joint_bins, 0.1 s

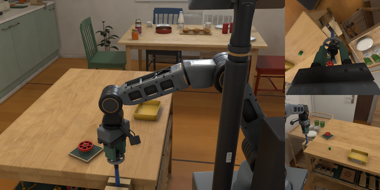R joints -87 20 89 0 70 36, 86 473 996, 0 1 -100, -78 63 0, 37. Torso joints 410. Base. Camera -687 399 1579, 90 -2 -44, -4 -100 -2

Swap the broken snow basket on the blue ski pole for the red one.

129 128 128 129 128 171 100 128 128 128 128
